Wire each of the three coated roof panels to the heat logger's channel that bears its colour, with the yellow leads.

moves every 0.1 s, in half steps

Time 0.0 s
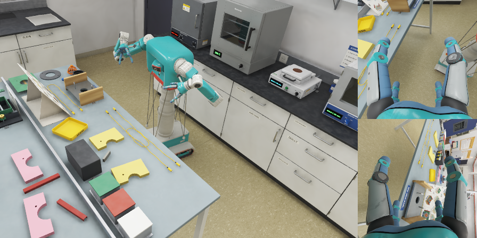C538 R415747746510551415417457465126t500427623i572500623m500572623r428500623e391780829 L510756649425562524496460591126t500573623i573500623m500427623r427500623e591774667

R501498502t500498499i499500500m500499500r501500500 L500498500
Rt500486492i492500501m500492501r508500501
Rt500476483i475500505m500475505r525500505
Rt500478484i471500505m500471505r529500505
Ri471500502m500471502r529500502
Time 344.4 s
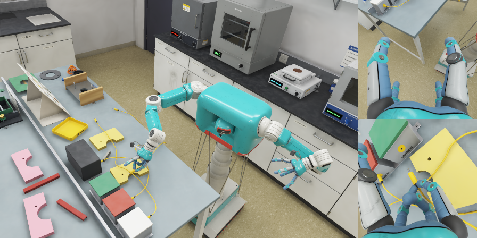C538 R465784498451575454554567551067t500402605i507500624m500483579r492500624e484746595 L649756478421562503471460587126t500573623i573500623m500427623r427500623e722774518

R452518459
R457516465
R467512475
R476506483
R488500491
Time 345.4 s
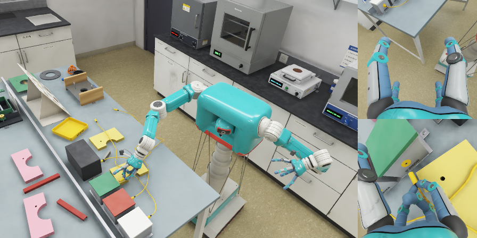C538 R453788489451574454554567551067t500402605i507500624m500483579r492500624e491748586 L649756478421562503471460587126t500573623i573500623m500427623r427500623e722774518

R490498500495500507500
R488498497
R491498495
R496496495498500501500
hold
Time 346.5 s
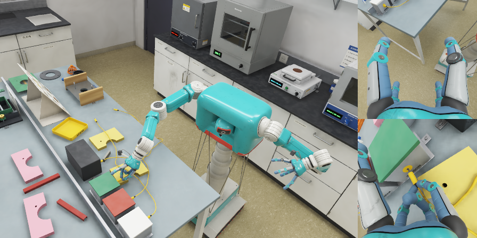C538 R450788488449571452552570549067t500402605i507500624m500483579r492500624e492748585 L649756478421562503471460587126t500573623i573500623m500427623r427500623e722774518

hold
hold
hold
hold
hold
R497498500
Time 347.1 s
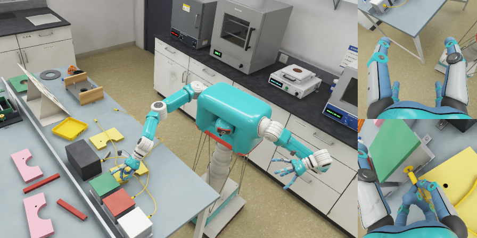C538 R450788488449571452552570549067t500402605i507500624m500483579r492500624e492748585 L649756478421562503471460587126t500573623i573500623m500427623r427500623e722774518

R495498497
R493496495
R493496495
R491498495
R491498495i497500498r505500497
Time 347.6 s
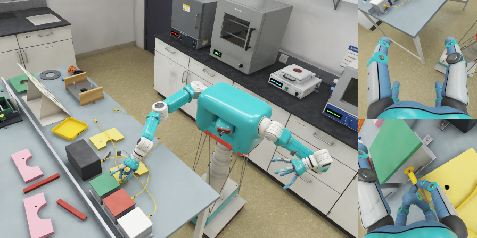C538 R449788487449571452552570549067t500402605i507500623m500483579r492500624e494748583 L650756478421562503471460587126t500573623i573500623m500427623r427500623e722774518

Ri496500496r506500495
Ri495500496r507500495
Ri493500495r509500494
Ri490500494r512500493
Ri488500494r514500492
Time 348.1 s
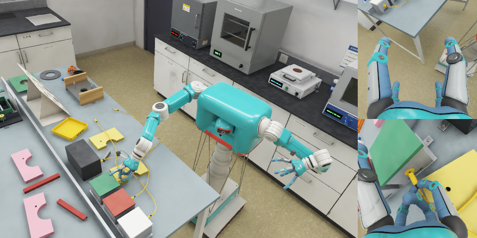C538 R449788487449571452552570549067t500402605i508500622m500483579r492500622e495748582 L649756478421562503471460587126t500573623i573500623m500427623r427500623e722774518

hold
hold
R496498498
R492498496
R491498495i497500500r503500500
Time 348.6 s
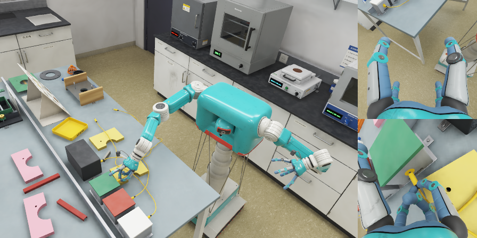C538 R449788486449571452552570549067t500402605i508500623m500483579r493500622e495748582 L650756478421562503471460587126t500573623i573500623m500427623r427500623e722774518

R489498496i494500499r505500499
R488498494i492500498r507500499
R487498493i491500497r511500496
R487500493i490500496r514500494
R484500492i492500497r517500491
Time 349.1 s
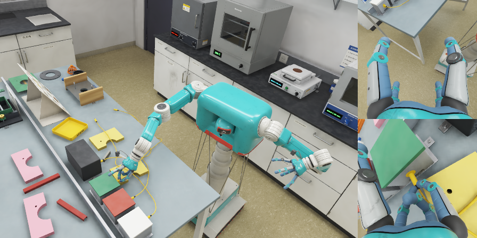C538 R447788486449571452552570549067t500402605i507500624m500483579r492500625e497748580 L650756479421562503471460587126t500573623i573500623m500427623r427500623e722774518

R484502492
hold
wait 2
Ri494500498
hold
hold
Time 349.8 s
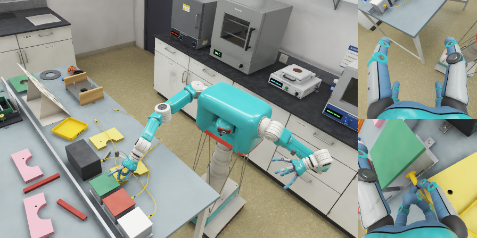C538 R447788486449572452552570549067t500402605i508500624m500483579r492500624e498748579 L650756479421562503471460587126t500573623i573500623m500427623r427500623e722774518

R492500496
R497500500
R500500503
R501500504
R504500505r512500493
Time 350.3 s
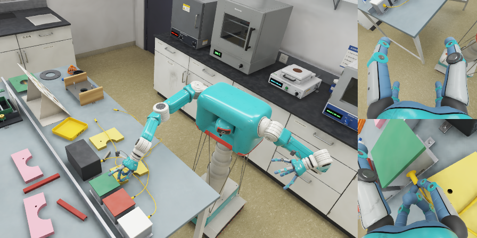C538 R448788486449571452551570549067t500402605i509500625m500483579r494500624e496748581 L649756478421562503471460587126t500573623i573500623m500427623r427500623e722774518

R504500505i492500496r509500495
Ri491500496r506500496
R501500504r505500497
Rr504500497
Ri493500497
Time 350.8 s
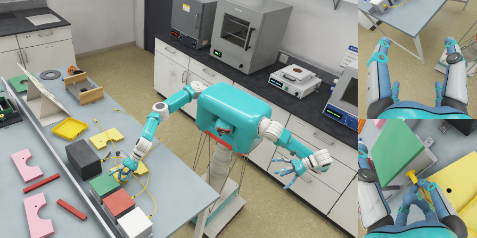C538 R448788486449571452551570549067t500402605i508500625m500483579r493500624e495748582 L649756478421562503471460587126t500573623i573500623m500427623r427500623e722774518

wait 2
Ri506500500r492500500
Ri508500500
Ri508500500r492500500
Rr493500500
Ri501500499r498500500
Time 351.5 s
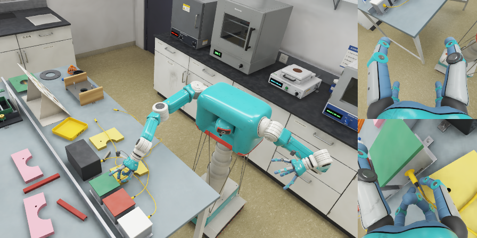C538 R448789486449571452552570549067t500402605i515500625m500483579r486500623e495748582 L649756478421562503471460587126t500573623i573500623m500427623r427500623e722774518

hold
Ri499500498r501500500
hold
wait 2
R507476509
R516456523
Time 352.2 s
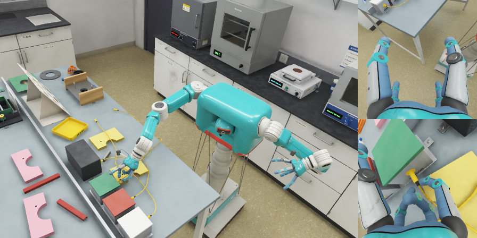C538 R449787487449571452552570549067t500402605i515500623m500483579r485500623e494747583 L649756478421562503471459587126t500573623i573500623m500427623r427500623e722774518

R520444548
R521446572
R517454593
R513464604
R505474610500504500500
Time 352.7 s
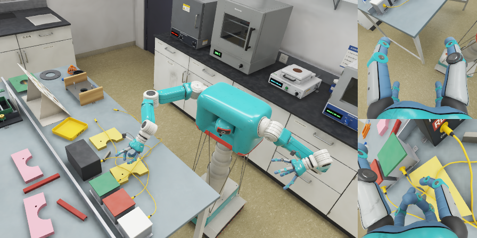C538 R454775506449571452551570549067t500402605i515500623m500483579r485500623e479742605 L649756478421562503471459587126t500573623i573500623m500427623r427500623e722774518

R498482611500508500500e462482604
R494488612500512500500
R491490611502518499500
R487490610500522500500
R484494609500522500500
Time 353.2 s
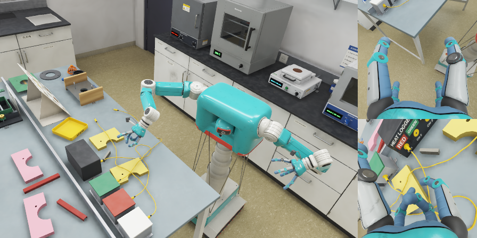C538 R451772539442570460558571540067t500402605i515500623m500483579r485500623e472738630 L649756478421562503471460587126t500573623i573500623m500427623r427500623e722774517

R481494609501524502500
R478496608501526502500
R477498607500528500500e508476575
R477498607500530500500
R477500607501530502500
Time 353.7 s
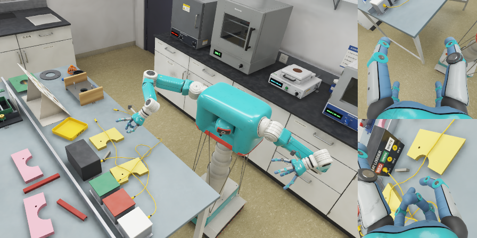C538 R445772568433570475566571524067t500402605i515500623m500483579r485500623e473733652 L649756478421562503471460587126t500573623i573500623m500427623r427500623e722774517

R476504605501530502500
R473504605501530502500
R471506606501528502500
R471508606500528500500
R472508603498528501500
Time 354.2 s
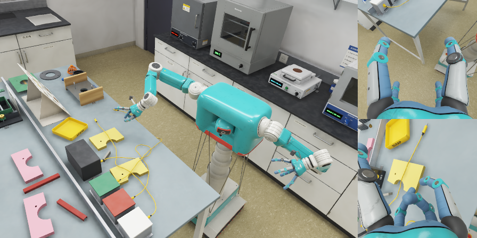C538 R438775597428569494569572506067t500402605i515500623m500483579r485500623e480728671 L649756478421562503471460587126t500573623i573500623m500427623r427500623e722774517

R472512603501528502500
R469516603501528502500
R468518602501526502500
R468522602501524502500
R468528599500522500500
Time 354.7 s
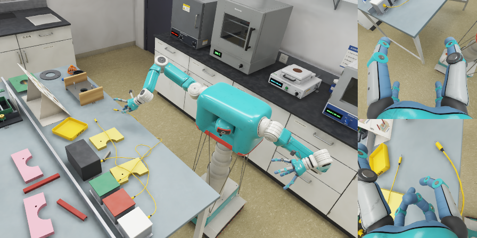C538 R430780625428568512568573489067t500402605i515500623m500483579r485500623e489721683 L649756478421562503471460587126t500573623i573500623m500427623r427500623e722774517

R467530594500518500500
R471532583500512500500
R476532570500508500500
R482528555
R485522540
